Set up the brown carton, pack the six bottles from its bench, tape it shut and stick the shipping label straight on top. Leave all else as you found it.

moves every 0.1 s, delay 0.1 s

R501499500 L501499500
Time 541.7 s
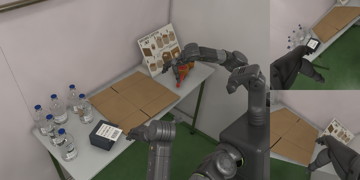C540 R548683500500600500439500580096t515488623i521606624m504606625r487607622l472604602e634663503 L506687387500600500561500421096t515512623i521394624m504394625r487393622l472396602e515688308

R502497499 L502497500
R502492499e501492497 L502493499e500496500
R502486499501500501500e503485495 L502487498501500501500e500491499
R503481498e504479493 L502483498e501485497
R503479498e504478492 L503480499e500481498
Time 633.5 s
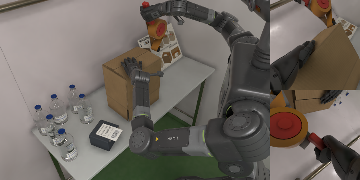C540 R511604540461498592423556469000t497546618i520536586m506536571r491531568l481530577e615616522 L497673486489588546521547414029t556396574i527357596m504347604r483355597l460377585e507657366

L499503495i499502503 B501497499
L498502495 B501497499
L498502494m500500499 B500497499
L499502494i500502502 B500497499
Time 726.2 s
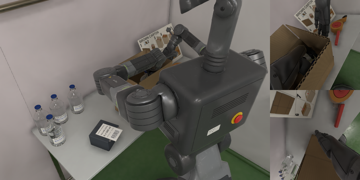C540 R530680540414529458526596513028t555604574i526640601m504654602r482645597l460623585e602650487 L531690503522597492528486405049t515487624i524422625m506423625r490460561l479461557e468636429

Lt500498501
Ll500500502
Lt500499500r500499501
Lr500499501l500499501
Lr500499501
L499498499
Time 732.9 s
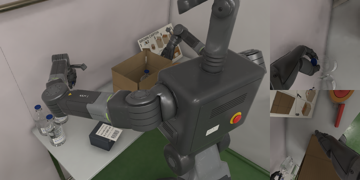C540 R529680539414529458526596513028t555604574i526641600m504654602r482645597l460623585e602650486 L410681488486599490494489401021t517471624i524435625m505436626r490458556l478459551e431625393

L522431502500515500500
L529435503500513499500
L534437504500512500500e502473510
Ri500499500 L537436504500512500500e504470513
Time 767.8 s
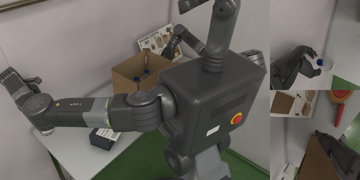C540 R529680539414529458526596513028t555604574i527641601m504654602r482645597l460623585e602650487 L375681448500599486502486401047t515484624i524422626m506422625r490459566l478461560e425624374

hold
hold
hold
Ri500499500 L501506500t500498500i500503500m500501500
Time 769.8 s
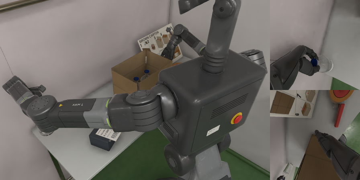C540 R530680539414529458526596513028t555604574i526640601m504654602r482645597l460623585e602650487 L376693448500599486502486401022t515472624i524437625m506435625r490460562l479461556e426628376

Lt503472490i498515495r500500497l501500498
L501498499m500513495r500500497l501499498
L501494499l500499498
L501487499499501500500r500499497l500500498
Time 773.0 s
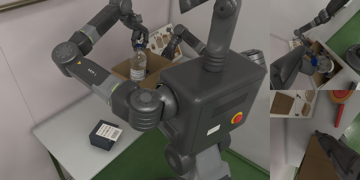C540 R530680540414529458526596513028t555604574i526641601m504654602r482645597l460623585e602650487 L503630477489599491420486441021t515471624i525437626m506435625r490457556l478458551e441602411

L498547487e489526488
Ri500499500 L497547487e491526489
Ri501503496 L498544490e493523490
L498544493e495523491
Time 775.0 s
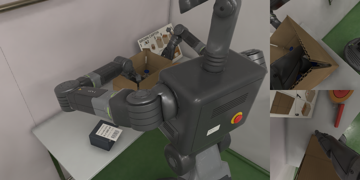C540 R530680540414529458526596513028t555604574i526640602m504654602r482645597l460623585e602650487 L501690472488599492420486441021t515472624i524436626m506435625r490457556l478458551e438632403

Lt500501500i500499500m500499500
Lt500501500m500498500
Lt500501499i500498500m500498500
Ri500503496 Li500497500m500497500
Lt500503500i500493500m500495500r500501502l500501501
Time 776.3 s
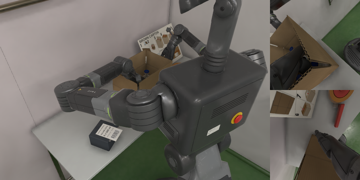C540 R530680539414529458526596513028t555604574i526641601m504654602r482645597l460623585e602650487 L501690472489599492420486441047t515484624i524422626m506423625r490460564l478461559e438632403

Lr500500502
hold
L500499499
L500496499
L500488499
L500479499
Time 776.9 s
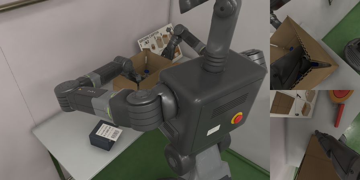C540 R530680540414529458526596513028t555604574i526641601m504654602r482645597l460623585e602650487 L501688472489599492420486441047t515484624i524422626m506423625r490460566l478461560e438632403

Ri500499500 L500466501
Ri500503496 L500454504
L500442507e500471510
R501497497501498501500 L500439508e502468512
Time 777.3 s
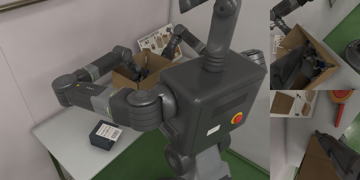C540 R530680539414529458526596513028t555604574i526640601m504654602r482645597l460623585e602650487 L501671473489599492420486441047t515484624i524422626m506423625r490460566l478461560e437623405

R504492494505494502500 L497445508500500499500e503473510
R508486489509488504500 L494456507501500499500e500480503
R512479484515481507500 L490470504502500498500
R516475479518475509500i500499500 L487482501502500497500
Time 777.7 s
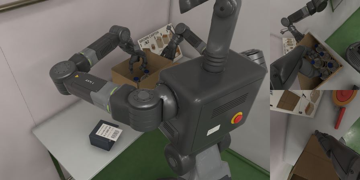C540 R533675535420530448517594528028t555604574i526641600m504654602r482645597l460623585e607651486 L499652477490599493420488441047t515484624i524422626m506423625r490460566l478461560e437614407

R519473477521472510500i501503496 L483489500502500497500
R520473477521472510500 L482491499502500497500
R522475478522471510500 L481492498502500498500
R523478479522471510500 L480493497502500498500
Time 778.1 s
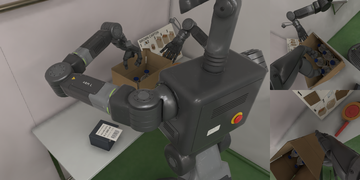C540 R542665526441540430487581557028t555604574i527641601m504654602r482645597l460623585e617652484 L492648477494600496420493441047t515484624i524422626m506423625r490460566l478461560e434614402

R524480480522471510500 L479494497503499498500
R524483480522471509500i500499500 L478495496502499498500
R524483482523471509500i500503496 L477495495502499498500
R524486483522471509500 L476496494502499498500
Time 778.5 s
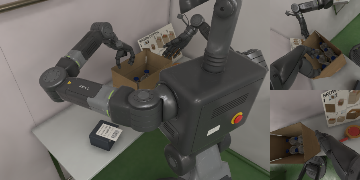C540 R553659518465558426451556567027t555604574i526639602m504654602r482645597l460623585e627651481 L483646476497600499420498440047t515484624i524422626m506423625r490460566l478461560e431615396

R524487484523471509500 L474497493502498498500
R523489484523472508500 L474498492501498498500
R522489486523472508500i500499500 L474498490501498498500e493501482
R522490487523472507500i500503497e525488494 L474499489501498498500e493499481
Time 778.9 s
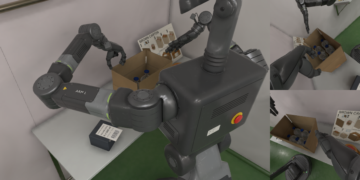C540 R564655512485578439420527554028t555604574i526640601m504654602r482645597l461623585e635650479 L473645473501600501422501438047t515484624i524422626m506423625r490460566l478461560e428617389

R521490488524472507500e526486494 L473500489501498499500
R520490489524472507500 L473501488501498499500
R518491490524472507500i500500499 L472502486501498499500
R516490491524472506500i500500499 L472502485501498499500
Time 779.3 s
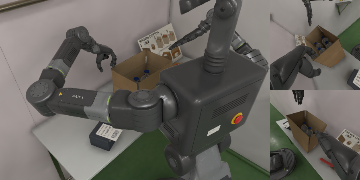C540 R572652509496594466403504522029t555604574i526642599m504654602r482645597l461623585e644646475 L461646469502600503424504435047t515484624i524422626m506423625r490460566l478461560e425617381

R514490492523473506500i500500499 L473503484500498499500
R512490493521476505500i501503496 L476503484500498499500
R509492494516482504500 L482502488500498499500
R506494496511487503500 L488501491
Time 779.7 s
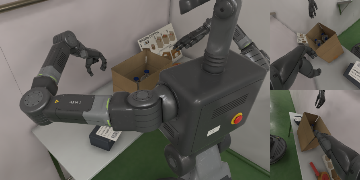C540 R577648508496600495401495488028t555604574i527640601m504654602r482645597l461623585e648645473 L451647463504600504426505433047t515484624i524422626m506423625r490460566l478461560e424619373

R503497498505493501500
R501498499502498500500i500503496 L498499498
hold
hold
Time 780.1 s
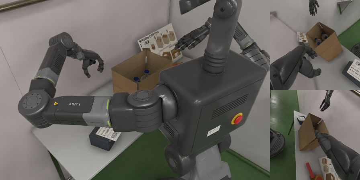C540 R578648507495600499402495482028t555604574i526640601m504654602r482645597l461623585e649645472 L450648462504600504426505433047t515484624i524422626m506423625r490460566l478461560e424619372

hold
hold
L500500499
L499500498
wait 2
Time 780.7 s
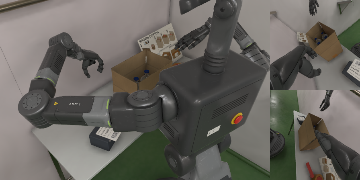C540 R578648507495600499402495482028t555604574i526641601m504654602r482645597l461623585e649645472 L449648462504600504426505433047t515484624i524422626m506423625r490460566l478461560e424619372

hold
Lt505498501i500497500m500499500
Lt528484499i501481498m500487502r500501504l501500501
Lt549462486i502461491m500461500r498491534l500500514
Lt547443469i503445475m499441488r494450554l492477540
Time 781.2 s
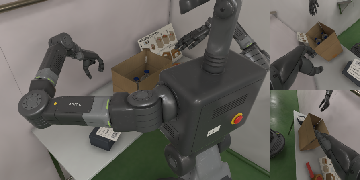C540 R578648507495600499402495482028t555604574i526641601m504654602r482645597l461623585e649645472 L449648462504600504426505433051t546468623i525401623m506405628r490462578l479462564e424619372

Ri500499500 Lt519436457i502457475m498444476r492406531l482436536
Ri500503496 Lt491449463m498467478r494408494l478421507
Lt485471479i500493493m499487488r499447477l487447488
Li500498497m500495495l498477485
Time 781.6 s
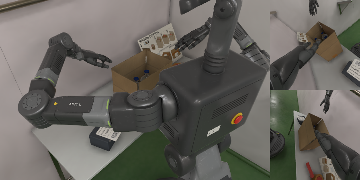C540 R578648507495600499402495482028t555604574i526640601m504654602r482645597l461623585e649645472 L449648462504600503426505433032t562400576i527358599m505349604r482360602l458385592e424619372

Lt494497500r500496495l502492493
Lt496498500m500499499 B500498503
Ll501498498 B500490512
Ri500499500 Lr500499499 B500480525
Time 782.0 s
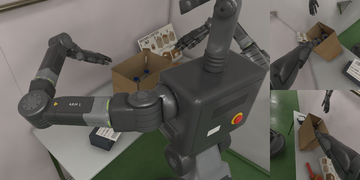C540 R577648508495600499402495482028t555604574i526641601m504654602r482645597l461623585e649645473 L449648461504600504426506433030t556397575i527357597m505347602r482356598l460378586e424619372

Ri501503496 Lt501500500 B500468538
B500459549
B500451559
Lt499499500 B501445567
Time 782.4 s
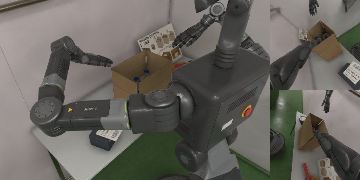C540 R575648517495600499405495470028t555604574i527641601m504654602r482645597l461623585e650645488 L453648456504600504435505424030t558397575i527357597m505347602r482355597l460377585e436619365

Ri500503496 B502440573
Ri500499500 Lt500500499 B502439575
R500500501i500503496 Lt499500500 B502440574
B501441572
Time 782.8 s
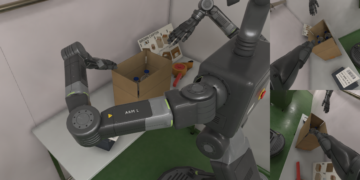C540 R567648534495600497415495448027t555604574i526639602m504654602r482645597l461623585e645645526 L463648445502600505455505411030t556396574i527357597m505347602r482355597l460377585e471619352

B501445567
B501452559
Ri500499500 B501460549
Ri500503496 B500469538
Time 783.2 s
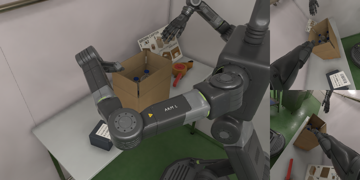C540 R559648545496600496425495434028t555604574i526640601m504654602r482645597l461623585e636645551 L472648440501600505471505404030t555396574i527357597m505347602r482355597l460377585e496619349

B499480525
B500491512
hold
Ri500499500
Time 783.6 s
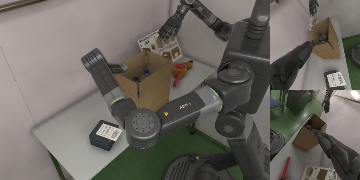C540 R555648548496600496428495431028t555604574i526641600m504654602r482645597l461623585e633645558 L474648438501600505476505403030t555396574i527357597m505347602r482355597l460377585e502619348

Ri501502497
Ri501503496
hold
Ri500504495
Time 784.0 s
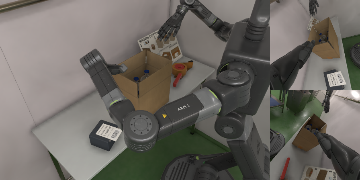C540 R555648547496600496428495431028t555604574i527640601m504654602r482645597l461623585e633645557 L473648438501600505476505403030t555396574i527357597m505347602r482355597l460377585e502619349

hold
hold
Ri500499500
Ri500503496 Le500507502
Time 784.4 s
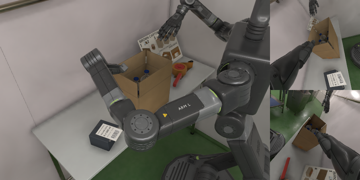C540 R555648547496600496428495431028t555604574i526640601m504654602r482645597l461623585e633645558 L473648438501600505476505403030t555396574i527357597m505347602r482355597l460377585e502619349

Le500516505
Le500520507
Ri501503496 Le500522509
Ri500499500 Le500523511
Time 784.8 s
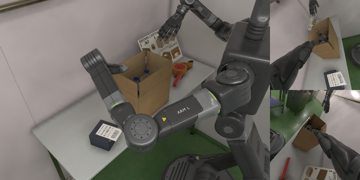C540 R555648547496600496428495431028t555604574i526641600m504654602r482645597l461623585e633645558 L473648438501600505476506403030t555396574i527357597m505347602r482355597l460377585e502626351

Ri501503496 Le500522513
Le501523514
Le501523516
Le502524518
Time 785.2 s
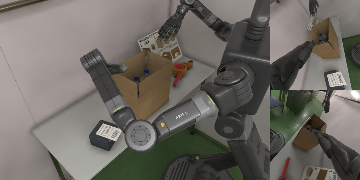C540 R555648547496600496428495431028t555604574i527641600m504654602r482645597l461623585e633645558 L473648438502600505476506403030t555396574i527357597m505347602r482355597l460377585e503636357

Ri500499500 Le501517516
Ri500503497
hold
hold
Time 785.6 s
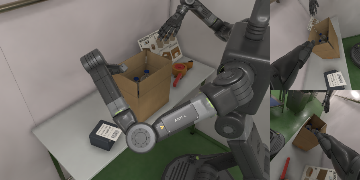C540 R555648547496600496428495431029t555604574i527642599m504654602r482645597l461623585e633645557 L473648438502600505476505403030t555396574i527357597m505347602r482355597l460377585e503641361

R501507499i500500499 L502507498
R501517499i500500499 L502517498
R500532499500499500500i500500499 L503532497500499500500
R499542498i500503496 L504543497
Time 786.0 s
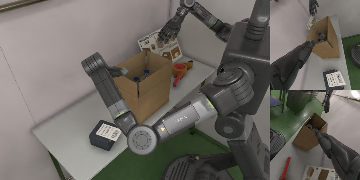C540 R555655547496600496428495430028t555604574i526640601m504654602r482645597l461623585e636648556 L474655438501600505476505403030t555396574i527357597m505347602r482355597l460377585e505644358

R497546495500499501500 L507546499500499500500
R493542492 L510541503
R487531486499499501500 L515529510
R481519481498500502500 L521518517
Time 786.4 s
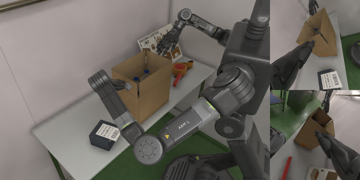C540 R552673544496600495429494430028t555604574i526640601m504654602r482645597l461623585e637655551 L478672439502600505477505403030t555396574i527357597m505347602r482355597l460377585e510652356

R477511477498500503500 L524509522
R476509475497500503500 L524507522
R476513475496499504500 L521510519
R477518477494499506500 L517515515500500500500
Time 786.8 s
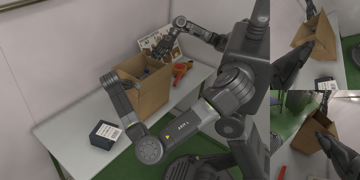C540 R542678535491599491430487430027t555604574i526640601m505651605r482645597l461623585e631662547 L487676448501600506478506403029t555396574i526357597m503348603r482355597l460377585e512656359

R478521479494499507500 L512519511i501499499
R479523479493499507500m500503497 L509521508m503499499
R478522477493499506500m500502498 L506520505
R477518477494499506500 L503519502t499499500
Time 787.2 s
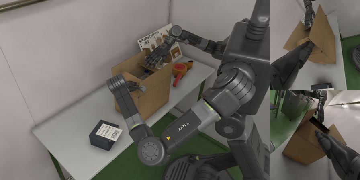C540 R532686526481596480433472431029t555604574i526641601m504656599r482645597l461623585e627670540 L490684452501600507478507403031t555396574i527356596m503345600r482355597l460377585e514659360

R476514475495499505500i501503496 L501518499
R476511474495499505500i501503496m500499501 L500516497t501500500
R475509474496499504500m500499501 L499512496i500501501m502504505
R475507473498499503500i501502496m500499501 L499510496t501501500
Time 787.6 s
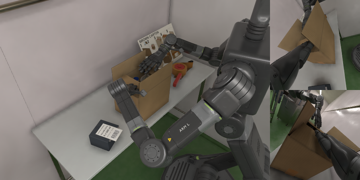C540 R522691515474592472437462433029t555604574i527642599m504654601r482645597l460623585e620675533 L491689452501600507478507403032t556396574i527355595m505342597r482355597l460377585e516661359

R475505473499500502500i500502496 Lt499500500i499502503
R476504473499500502500t501500501i500499500 Lt500500499i499502503m501506507
R480507478499500501500 Lt501500500m500506508r500502502
R485511483499500502500t499500501i500499500 Lt500500501i499502502m500507508
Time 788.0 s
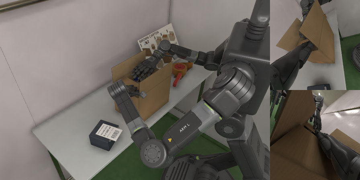C540 R512694504472591470438459433028t557604574i526639602m504654602r482645597l460623585e612678528 L490690451501600507478507403031t554395574i527356596m506343598r483354596l460377585e516662359

R492515490499501502500t499500501i500504495 L498497497500501500500t501500500r500502503
R497515495499501502500t499500501 L496490497503502499500t501500500m499506507
R499511498499500501500 L495478498508504497500m499507507r500501501
Ri501503496 L495466500512506496500t502501500i501499499m499501501r500500499
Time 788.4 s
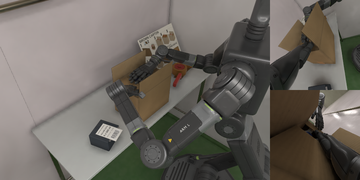C540 R509699502470590468439456434029t556603575i526642599m504654602r482645597l460623585e611680525 L490686451504599513475514404027t556396574i526358598m505350606r483356599l460377585e516661359

R500503499 L499459502515508496500t501500500m500497497
Ri501502496 L507459504516508496500t499500500m500496496
R501502500t501500499i501502496 L516466506516508499500
Ri500502496 L522476506515506502500t501500500
